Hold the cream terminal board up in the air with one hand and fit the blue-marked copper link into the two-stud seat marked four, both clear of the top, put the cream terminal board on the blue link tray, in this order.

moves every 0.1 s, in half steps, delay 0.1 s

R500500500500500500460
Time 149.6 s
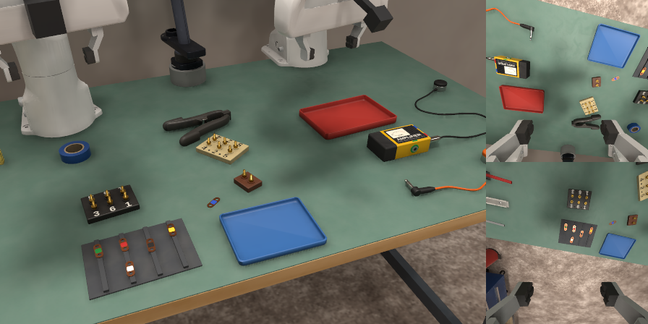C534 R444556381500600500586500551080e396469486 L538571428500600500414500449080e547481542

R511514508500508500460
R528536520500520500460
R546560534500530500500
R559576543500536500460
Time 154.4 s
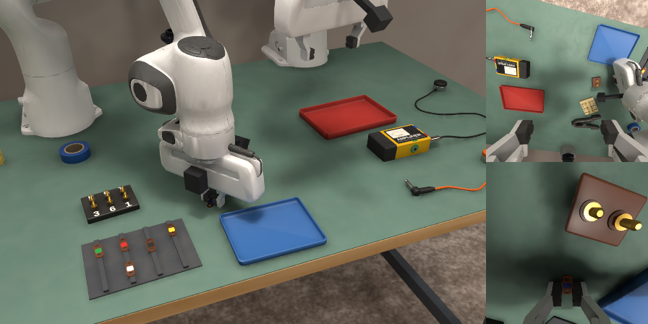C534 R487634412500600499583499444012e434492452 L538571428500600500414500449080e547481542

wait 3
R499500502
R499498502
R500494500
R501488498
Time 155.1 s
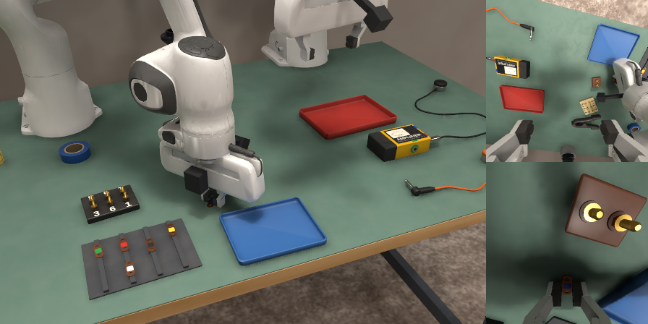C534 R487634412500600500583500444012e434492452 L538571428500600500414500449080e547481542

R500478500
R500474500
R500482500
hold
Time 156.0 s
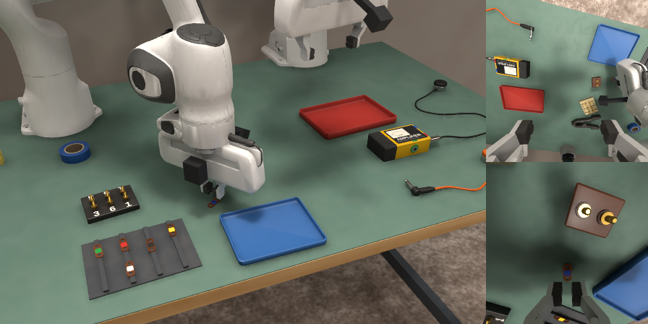C534 R487629412500600499583500444011e432489454 L538571428500600500414500449080e547481542

R502518501
R500514500
R499512502
R500508500
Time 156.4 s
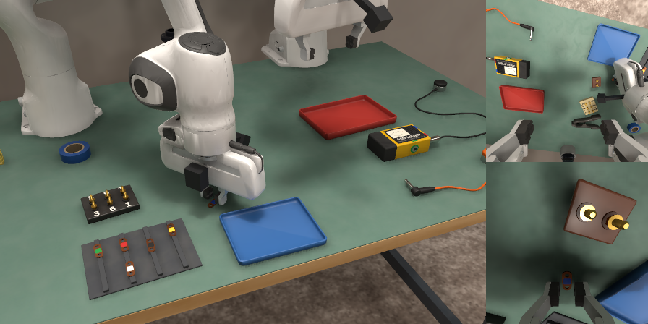C534 R487633412500600500583500444017e434491453 L538571428500600500414500449080e547481542

R502506501
R501504498
hold
R500502500
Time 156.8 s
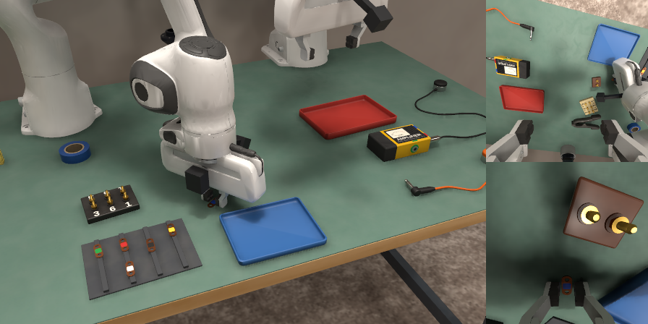C534 R488634412500600499583500444017e435492452 L538571428500600500414500449080e547481542

hold
R500502500
hold
hold
R500502500500500500494
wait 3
R500504500502500501497
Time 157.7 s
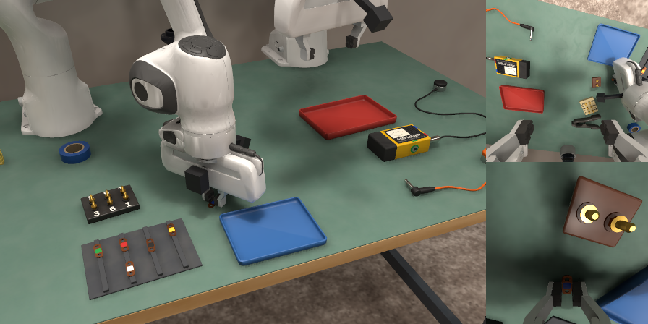C534 R488634412500600499583499444011e435492452 L538571428500600500414500449080e547481542

hold
R500504500500500500504
hold
hold
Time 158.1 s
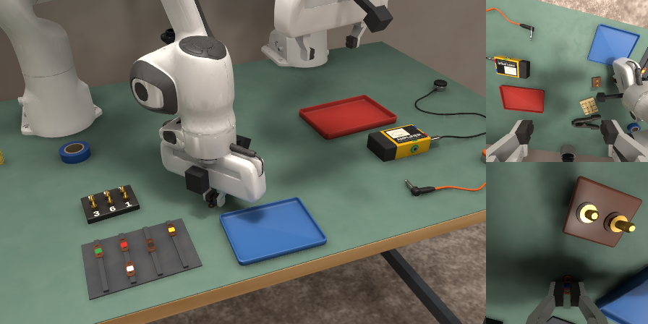C534 R488634412500600500583500444007e434492452 L538571428500600500414500449080e547481542

hold
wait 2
R499502502
R499498502
hold
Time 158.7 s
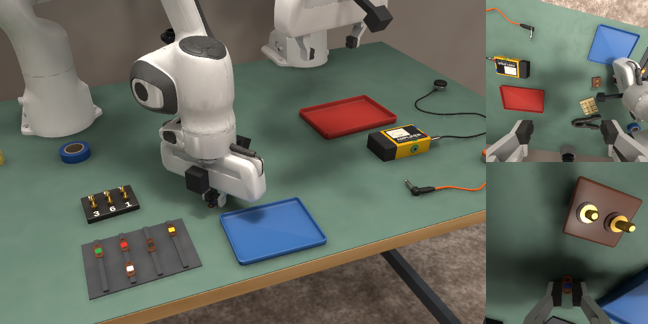C534 R488634412500600500583500444011e434492452 L538571428500600500414500449080e547481542

hold
hold
R501500498500500500504
hold
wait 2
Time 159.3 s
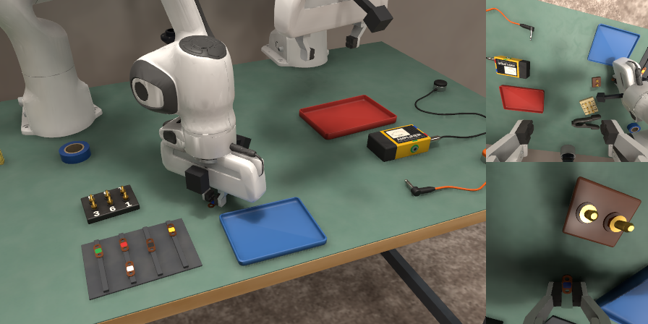C534 R488634412500600500583500444015e434491452 L538571428500600500414500449080e547481542

R500502500
hold
R500502500
hold
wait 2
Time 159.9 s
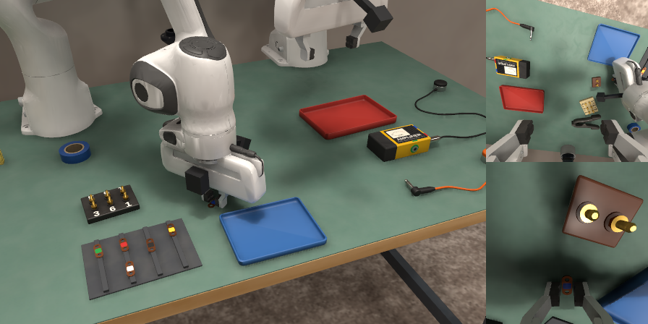C534 R488634412500600500583500444016e435492452 L538571428500600500414500449080e547481542

R500502500
hold
hold
R500500500500500500495
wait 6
R500498500
R500494500
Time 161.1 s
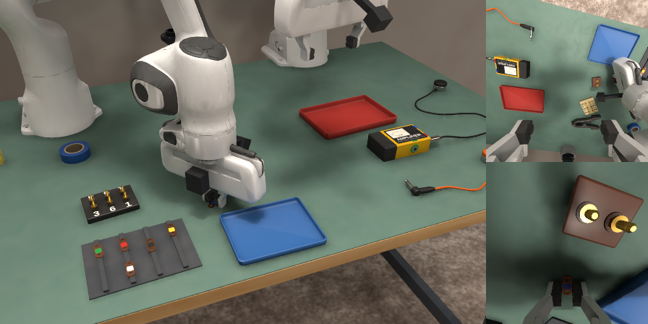C534 R488634412500600500583500444012e435492452 L538571428500600500414500449080e547481542

R500488500
R500478500
R500474500
R500482500
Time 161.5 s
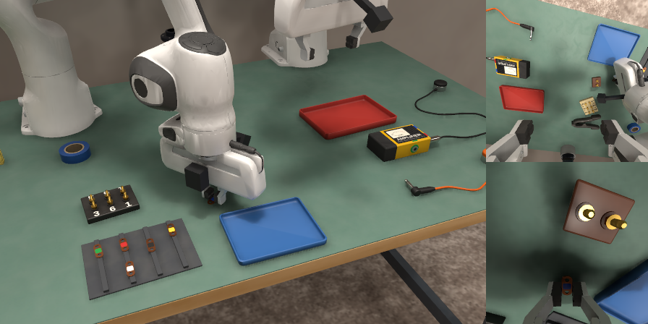C534 R488631412500600500583500444012e433490453 L538571428500600500414500449080e547481542

hold
hold
hold
R496488491500506500500
